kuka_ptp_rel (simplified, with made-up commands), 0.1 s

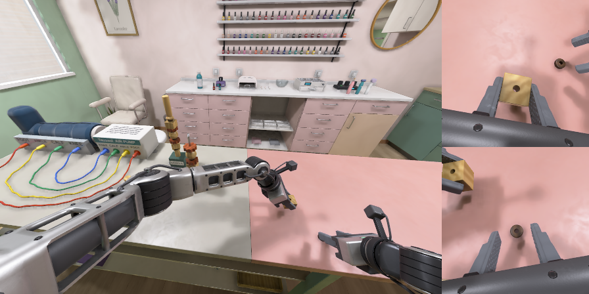R joints 30 85 -72 132 -163 42 68, 366 -298 50, 60 11 -79, 18 -98 0, 46. L joints 63 -3 -83 60 -96 46 -32, 470 -198 60, 5 -66 -75, -100 -7 0, 37. Torso joints 434. Base. Head 6 36. Camera 127 10 524, 81 9 -58, 11 -99 0

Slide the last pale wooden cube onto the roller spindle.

R: PTP_REL {A1 -0.03, A2 0.07, A3 -0.01, A4 -0.03, A5 -0.03, A6 -0.14, A7 0.04}
L: PTP_REL {A1 1.45, A2 3.71, A3 -0.66, A4 6.54, A5 -4.42, A6 -0.15, A7 9.18}
L: GRIP(27.6)
